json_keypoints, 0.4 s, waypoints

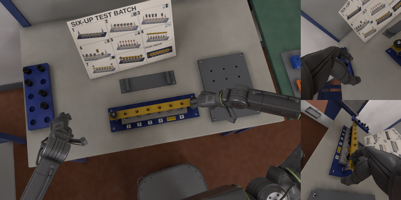R 420 -187 97, 0 0 -100, 46 89 0, 55, tips 12 6 105, 20 73 105, 7 75 106, -9 34 55, -18 33 50. L 483 330 186, 0 0 -100, -100 0 0, 52, tips 12 -7 104, 20 -71 105, 5 -72 105, -9 -34 55, -18 -33 50. Base. Camera 246 88 1170, 24 -7 -97, -30 -95 0
{"right": {"points": [420.1, -187.2, 217.1, 403.0, -220.7, 97.0, 437.3, -153.5, 97.1], "thumb": [12.2, 5.6, 104.6], "index": [19.7, 72.5, 105.4], "middle": [6.8, 74.8, 105.7], "ring": [-8.7, 34.1, 55.2], "little": [-18.1, 32.9, 49.7]}, "left": {"points": [482.9, 329.5, 305.8, 447.1, 330.1, 185.8, 519.1, 329.8, 185.9], "thumb": [12.4, -6.9, 104.3], "index": [19.7, -71.3, 105.4], "middle": [5.2, -71.6, 105.2], "ring": [-8.6, -34.2, 55.0], "little": [-18.1, -33.0, 50.0]}, "base": [0.0, 0.0, 0.000]}

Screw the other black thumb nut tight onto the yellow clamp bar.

{"right": {"points": [459.3, -192.5, 217.1, 441.4, -227.4, 97.2, 477.0, -158.1, 97.1], "thumb": [12.2, 5.5, 104.6], "index": [19.8, 72.2, 105.3], "middle": [4.3, 77.5, 105.8], "ring": [-8.7, 34.3, 55.3], "little": [-17.8, 33.0, 49.2]}, "left": {"points": [484.1, 330.8, 305.2, 447.9, 331.2, 185.2, 520.3, 330.9, 185.2], "thumb": [12.5, -6.8, 104.3], "index": [19.7, -71.3, 105.3], "middle": [5.2, -71.7, 105.3], "ring": [-8.6, -34.2, 54.6], "little": [-17.9, -33.1, 50.0]}, "base": [0.0, 0.1, 0.000]}
